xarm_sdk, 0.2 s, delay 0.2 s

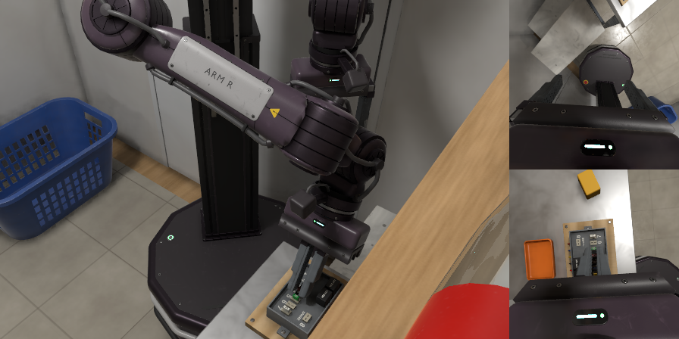R 498 60 56, 35 -35 -87, -71 -70 0, 8. L 276 137 160, 0 0 -100, 0 -100 0, 110. Camera 877 -59 643, -73 10 -68, 14 99 0
right.set_servo_cartesian([498.5, 59.7, 55.9, -179.8, -29.7, -45.6])
right.set_gripper_position(63)
left.set_servo_cartesian([276.1, 137.2, 160.4, 179.9, 0.2, 0.0])
left.set_gripper_position(850)

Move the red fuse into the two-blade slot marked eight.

right.set_servo_cartesian([498.6, 59.8, 71.5, -179.6, -30.0, -45.7])
right.set_gripper_position(0)
left.set_servo_cartesian([275.1, 136.7, 160.5, 179.9, 0.1, 0.0])
